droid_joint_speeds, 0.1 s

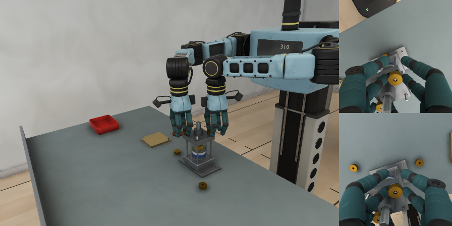R joints 88 9 -87 58 -93 92 -22, 569 -39 143, 0 0 -100, -32 -95 0, 18, tips 19 -18 131, 19 16 131, -19 19 131, -19 -19 131. L joints 95 21 -95 90 -86 87 134, 476 35 143, 0 0 -100, 42 91 0, 17, tips 18 17 131, 19 -17 131, -19 -19 131, -19 19 132. Torso joints 715. Base. Camera 1025 622 530, -49 -79 -37, -83 55 -6

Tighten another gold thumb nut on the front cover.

[-0.02, 0.16, 0.01, 0.28, -0.03, 0.03, 2.31, 0.95, 0.000, 0.025, -0.005, 0.000, -0.034, -0.014, 0.000, -0.033, -0.013, 0.000, 0.037, -0.008, -0.05, 0.03, 0.05, -0.08, -0.04, 0.03, -2.12, 0.87, 0.000, 0.000, 0.000, 0.000, 0.000, 0.000, 0.000, 0.000, 0.000, 0.000, 0.000, 0.000, 0.000, 0.000, 0.000, 0.00]
